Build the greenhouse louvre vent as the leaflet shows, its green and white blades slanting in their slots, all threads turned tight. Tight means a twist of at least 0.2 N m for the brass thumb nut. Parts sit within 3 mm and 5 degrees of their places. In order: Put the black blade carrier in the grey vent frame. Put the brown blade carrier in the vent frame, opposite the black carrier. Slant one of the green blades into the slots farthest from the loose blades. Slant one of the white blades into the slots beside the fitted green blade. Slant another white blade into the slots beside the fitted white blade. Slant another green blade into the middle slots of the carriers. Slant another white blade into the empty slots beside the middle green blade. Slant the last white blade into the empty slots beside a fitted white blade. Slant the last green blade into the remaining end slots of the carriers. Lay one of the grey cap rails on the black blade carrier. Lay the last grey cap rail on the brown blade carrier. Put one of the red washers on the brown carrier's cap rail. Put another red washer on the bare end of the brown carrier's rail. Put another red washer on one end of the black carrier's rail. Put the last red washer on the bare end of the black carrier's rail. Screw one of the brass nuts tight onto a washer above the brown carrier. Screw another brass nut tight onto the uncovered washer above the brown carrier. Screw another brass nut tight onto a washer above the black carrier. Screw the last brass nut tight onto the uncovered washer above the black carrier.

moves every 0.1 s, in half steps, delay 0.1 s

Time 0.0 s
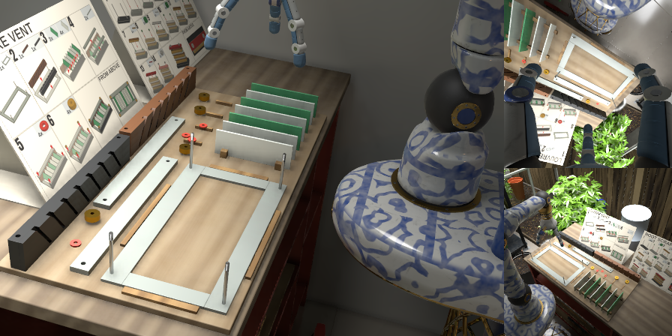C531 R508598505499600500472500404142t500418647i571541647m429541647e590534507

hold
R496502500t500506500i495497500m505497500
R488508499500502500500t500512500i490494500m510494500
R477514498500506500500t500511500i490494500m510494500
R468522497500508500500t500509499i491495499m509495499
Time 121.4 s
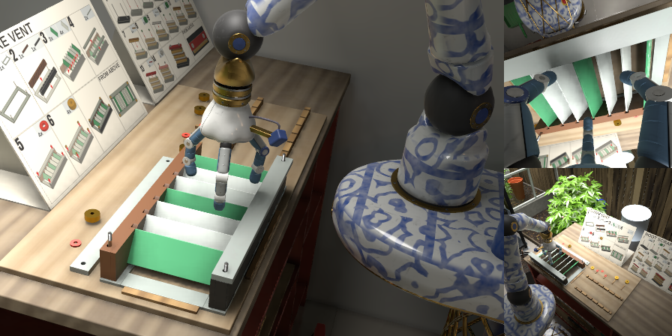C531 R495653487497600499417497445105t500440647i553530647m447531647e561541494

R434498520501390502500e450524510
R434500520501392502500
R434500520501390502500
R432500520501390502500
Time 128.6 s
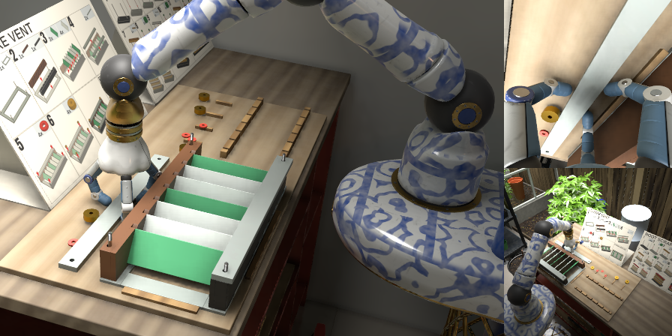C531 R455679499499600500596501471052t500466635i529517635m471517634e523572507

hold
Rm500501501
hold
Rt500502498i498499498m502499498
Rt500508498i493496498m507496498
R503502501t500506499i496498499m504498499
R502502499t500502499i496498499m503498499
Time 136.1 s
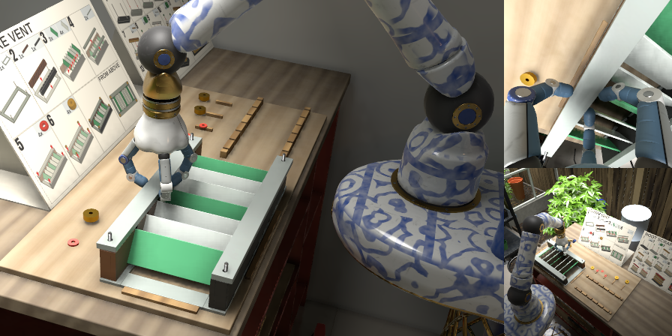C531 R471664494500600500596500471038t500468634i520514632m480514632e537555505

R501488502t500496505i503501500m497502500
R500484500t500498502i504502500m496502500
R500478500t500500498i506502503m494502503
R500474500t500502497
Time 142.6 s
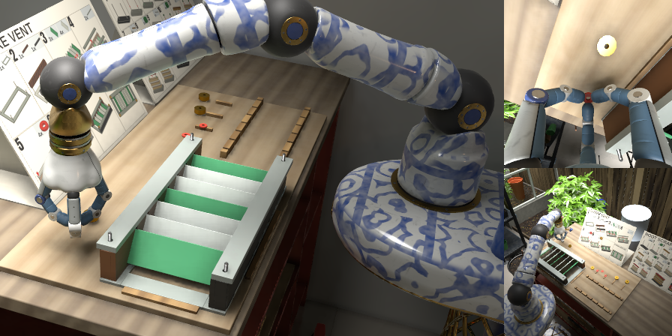C531 R441668470499600503596501472012t500486632i512507632m488507632e517586491

R558420440524502491500
R555438443523502492500
R547456449519500493500
R534486464515500493500
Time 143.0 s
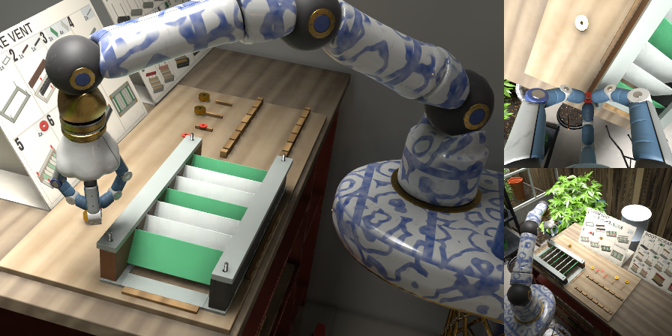C531 R452652459504598517596501471012t500486632i512507632m488507632e523579481

R519510480509500496500
R510522493
R504520498
R502514499
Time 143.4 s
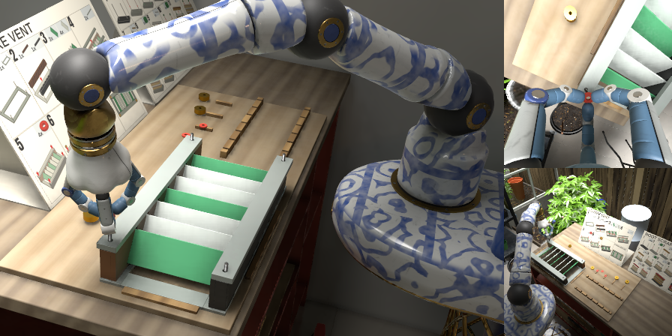C531 R457652454506597524596501472012t500486632i512507632m488507632e525580476

R500512500
R500508500
hold
R500502500
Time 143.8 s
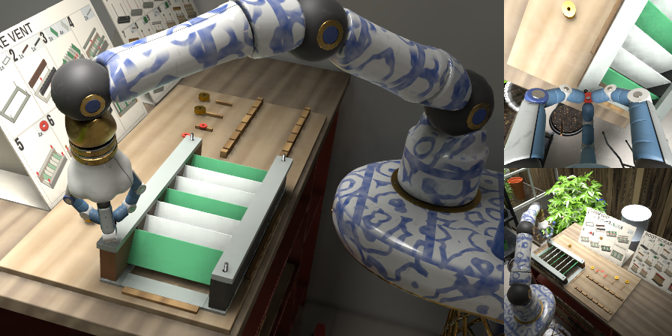C531 R457655454506597524596501472012t500486632i512507632m488507632e524581475

hold
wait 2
R500500500
R498506501
R497510499i495498497
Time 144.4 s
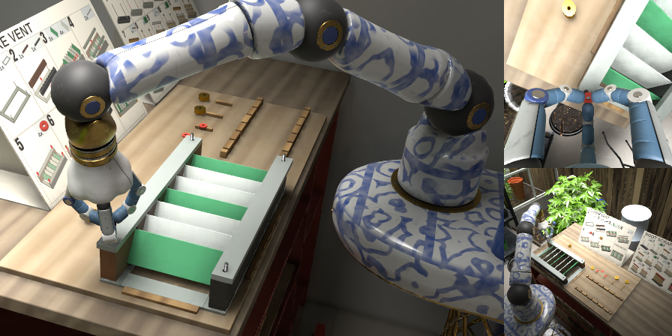C531 R457655453506597524596501472012t500486632i512507632m488507632e524581475

R499512498
R500510500
R501510502
R501508502m503497499
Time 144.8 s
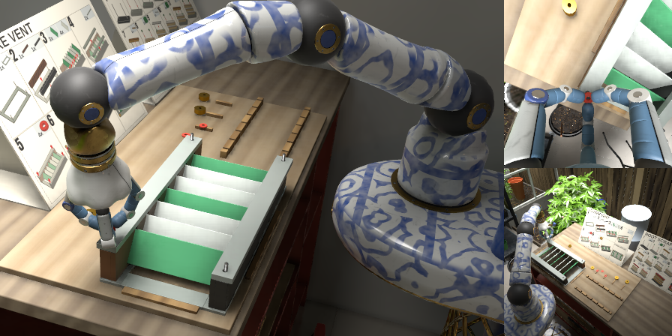C531 R457658453506597524596501472012t500486632i512507632m488507632e524583475

hold
R501502502
hold
R500502504496500502500
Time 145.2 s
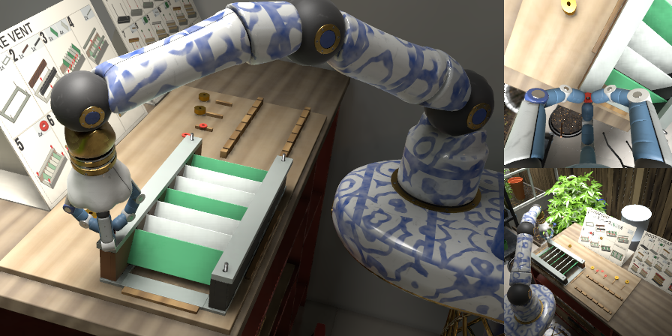C531 R457659454506597524596501472012t500486632i512507632m488506633e524583475

R500506504483500506500
R502508504471500509500m504498496
R502508504468500508500
R501508502470500507500
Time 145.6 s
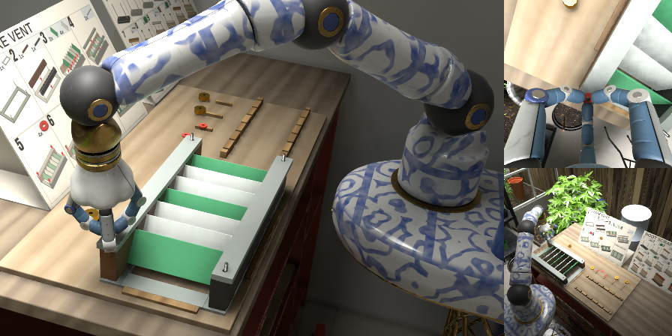C531 R457660454503599514596501472012t500486632i511507632m487506633e525577480

R500506500481500507500
hold
R500498500498500501500
hold
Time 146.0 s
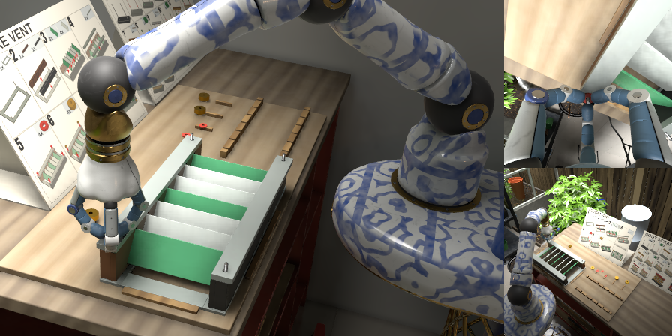C531 R457662454499600500596501472012t500486632i511507632m487507632e526571487

Rt500502499i497498498m504498498
R500500500t500501499i499499499m501499499
R500502500t500499500i501500500m499500500
Ri501501500m499501500
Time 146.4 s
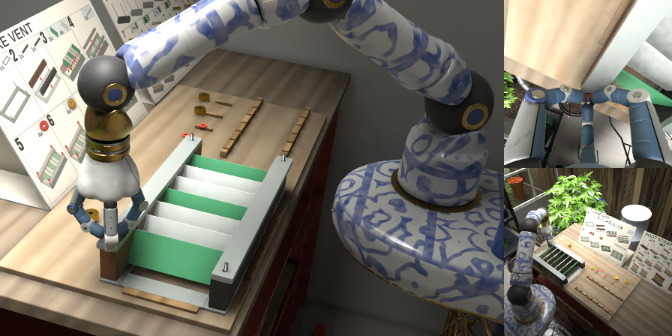C531 R457661454499600500596501472012t500486632i511507632m487507632e526571487

Rt500498500i502501500m498501500
R500496500t500497500i503502500m498502500
R500494500
R500490500
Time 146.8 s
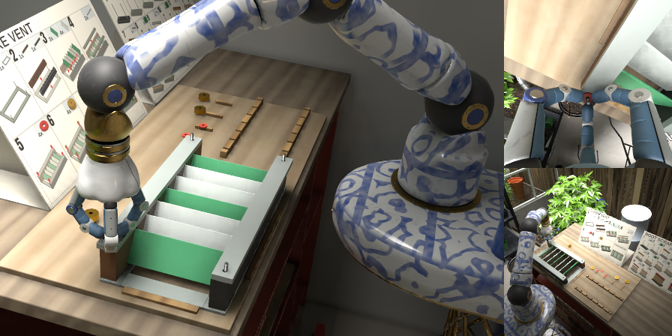C531 R457662454499600500596501472016t500484632i513508632m486508632e526571487

R501484502
R503472505500504500500
R504464514500510500500i501500500
R509464542500534500500
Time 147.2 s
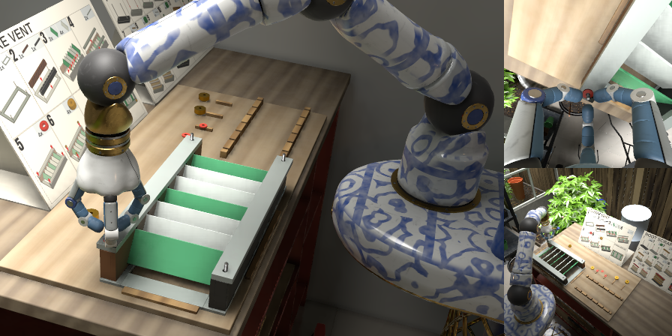C531 R457658454499600500596501471019t500483632i515509632m485509632e527570487

R516474572499560498500
R522486604499586498500e534454530
R527500624500600500500
R529506632502606499500
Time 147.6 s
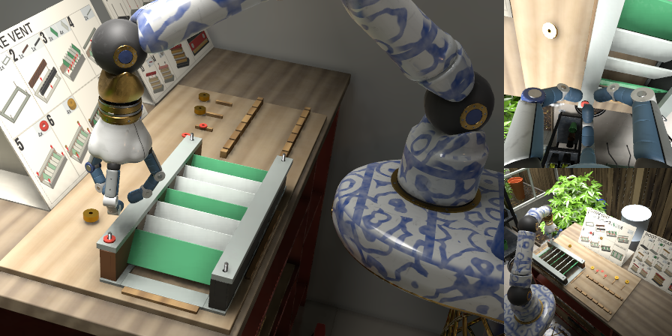C531 R460653468499600500576501436019t500482632i515509632m485509632e533561492

R530510636501610497500
R528510635499612498500
R529510634500610500500
R529510632502610499500
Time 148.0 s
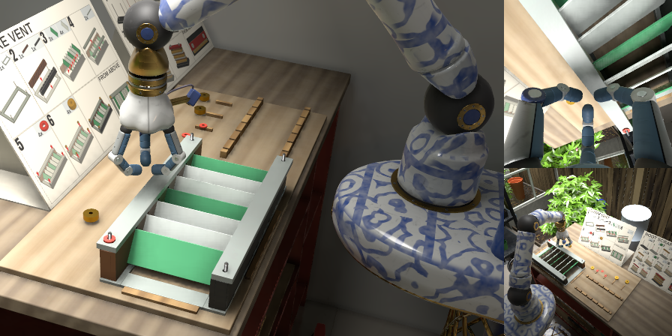C531 R465655496499600499508499400019t500482632i516509632m485509632e539555500

R528512631501608497500e503496521
R528512635501610497500e497502521
R527510633500608500500e492506526
R528512635502610499500
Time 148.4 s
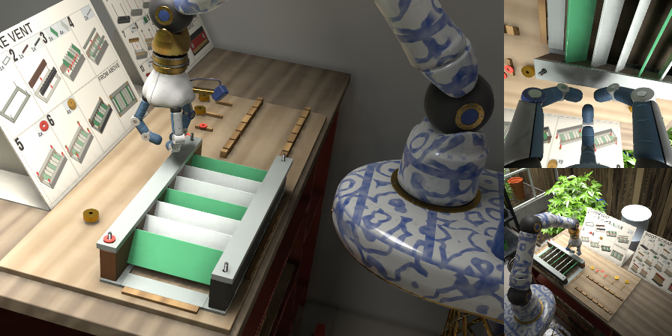C531 R471657524499600500434499425019t500482632i516509632m485509632e540553506

R529514632502610499500
R527524624500604500500
R525536616500596500500
R517550585502568499500
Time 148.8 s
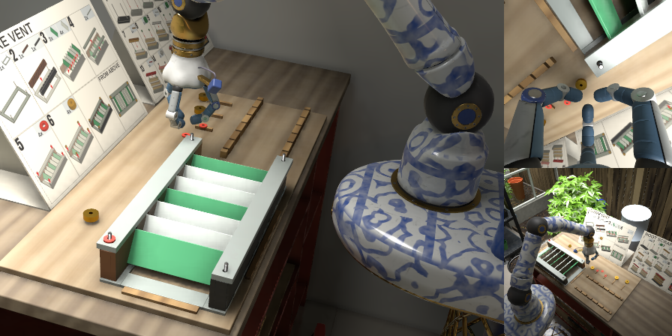C531 R477661552499600500400499494019t500482632i516509632m485509632e536556513

R509556547502538499500
R505548520501516502500
R503534505501504502500
R501522502
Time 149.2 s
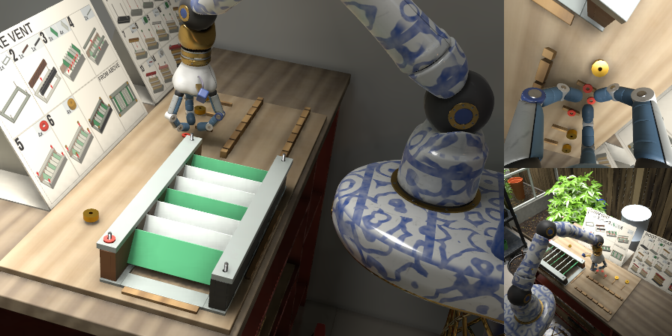C531 R480671564500600500404500529019t500482632i516509632m485509632e530563518

R499514498
R499506498
hold
R500500500
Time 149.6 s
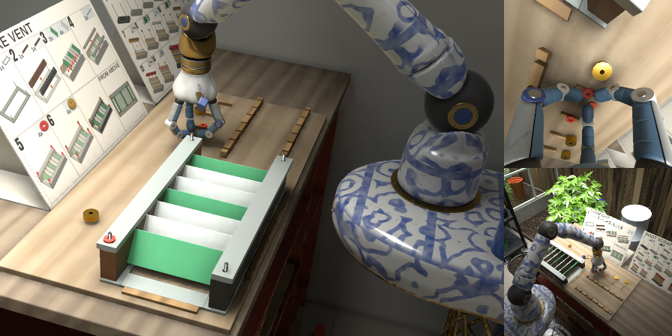C531 R480675564499600500404499529019t500482632i516509632m485509632e529565519

R500500500
hold
R500502500
R499504498
R499508498
R500508500
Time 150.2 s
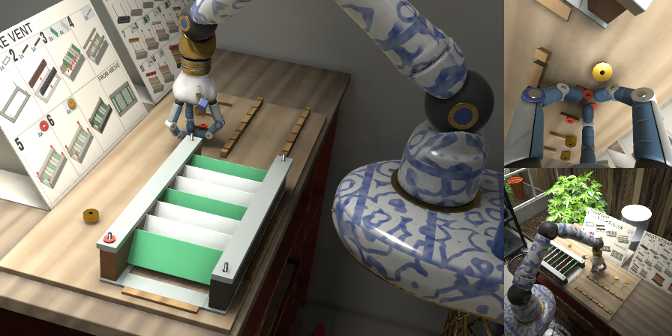C531 R480675564499600500404499528019t500482632i516509632m485509632e529565519

R500510500
R500510500
R500510500
R500508500
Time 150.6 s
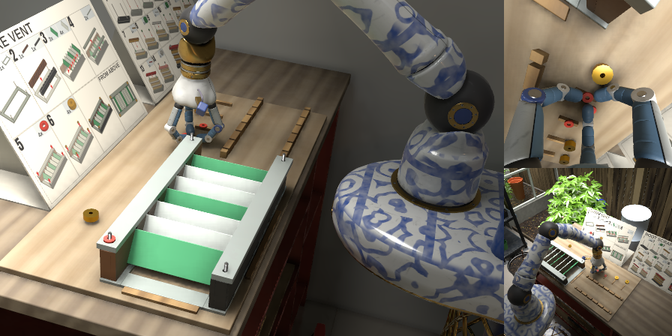C531 R480677564499600500404499528019t500482632i516509632m485509632e528566519

R500504500
R500500500t500499501
Rt500499502i500500501
hold
R500500500t500499502
